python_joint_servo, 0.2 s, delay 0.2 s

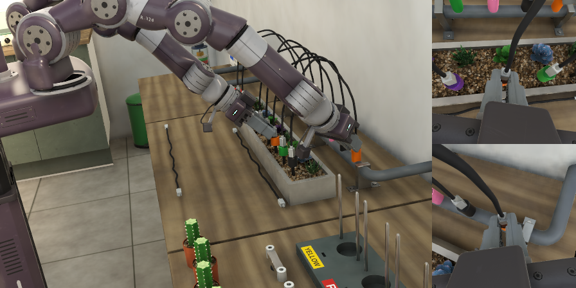R joints 32 71 26 42 77 32 -113, 638 -411 101, 68 19 -71, 28 -96 1, 11. L joints -47 54 62 17 -79 14 91, 520 -228 110, 63 -33 -70, -47 -88 -1, 11. Torso joints 832. Base. Camera -52 -1322 589, 34 86 -37, 91 -40 -12
right.servo_j([0.552, 1.234, 0.453, 0.728, 1.345, 0.560, -1.975])
right.gripper.move(0.011)
left.servo_j([-0.816, 0.950, 1.081, 0.304, -1.372, 0.240, 1.596])
left.gripper.move(0.011)
torso.move(0.832)
base.move(0.000, 0.000, 0.000)

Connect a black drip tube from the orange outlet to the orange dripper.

right.servo_j([0.552, 1.184, 0.484, 0.762, 1.347, 0.560, -1.980])
right.gripper.move(0.030)
left.servo_j([-0.818, 0.893, 1.143, 0.304, -1.377, 0.231, 1.602])
left.gripper.move(0.030)
torso.move(0.831)
